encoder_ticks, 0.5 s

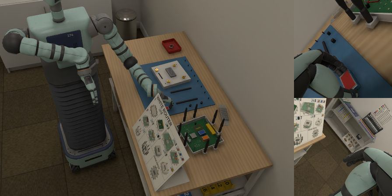R joints 124 32 -101 99 -120 77 -105, 477 41 348, 0 0 -100, 100 0 0, 81, tips 13 -10 103, 18 89 104, 3 90 105. L joints 18 25 5 81 24 -112 115, 449 484 23, -1 -1 -100, -10 -100 1, 38, tips 13 -13 105, 17 -63 106, 4 -63 106. Torso joints 322. Base. Camera 1453 -115 1405, -61 28 -74, 39 92 2
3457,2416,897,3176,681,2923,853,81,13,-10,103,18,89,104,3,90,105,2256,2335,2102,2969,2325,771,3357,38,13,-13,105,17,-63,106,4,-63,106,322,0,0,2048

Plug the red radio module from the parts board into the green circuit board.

3456,2416,897,3176,681,2923,853,81,13,-10,103,18,89,104,3,90,105,2256,2335,2102,2969,2325,771,3357,21,14,-31,101,17,-52,103,3,-56,104,322,0,0,2048
